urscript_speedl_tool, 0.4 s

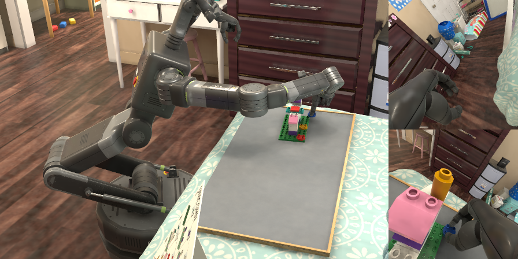R 410 947 1786, -25 97 9, 30 -1 95, 6, tips 15 31 124, 16 60 126, 6 45 64, -10 42 57, -22 42 52. L 125 806 2241, 5 100 1, -94 6 -33, 28, tips 15 -25 124, 24 -69 125, 6 -69 125, -10 -40 66, -21 -39 59. Base. Camera 1000, -3 49 87, 100 5 0

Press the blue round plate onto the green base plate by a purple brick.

speedl(in_tool([-0.001, 0.000, 0.002, -0.01, -0.01, -0.01]), a=5) # right
rq_move(255) # right
set_thumb([0.000, 0.000, 0.000]) # right
set_index([0.000, 0.000, 0.000]) # right
set_middle([0.001, 0.000, 0.004]) # right
set_ring([0.000, 0.000, 0.003]) # right
set_little([0.000, 0.000, 0.000]) # right
speedl(in_tool([0.001, 0.000, 0.000, 0.00, 0.00, 0.00]), a=5) # left
rq_move(181) # left
set_thumb([0.000, 0.000, 0.000]) # left
set_index([0.000, 0.000, 0.000]) # left
set_middle([0.000, 0.000, 0.000]) # left
set_ring([0.000, 0.000, 0.000]) # left
set_little([0.000, 0.000, 0.000]) # left
set_base([0.000, 0.000, 0.000])
